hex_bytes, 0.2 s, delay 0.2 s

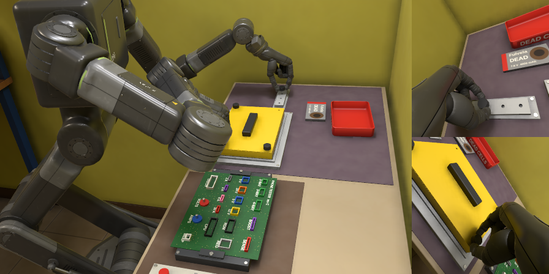R -29 590 939, 4 99 -14, 100 -3 6, 6, tips 16 32 124, 16 62 125, 6 44 65, -10 42 57, -22 41 52. L 191 604 1251, 5 98 -20, -99 3 -11, 7, tips 15 -31 124, 16 -61 125, 7 -44 67, -10 -40 59, -22 -40 54. Base. Camera 636, -5 53 85, 100 10 0

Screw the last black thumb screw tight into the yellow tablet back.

800800800800800800FFF8008008008008008008008008008008008008008008009D78857A97B7802910FFF8008008008008008008008008008017F17F3800800800800800800
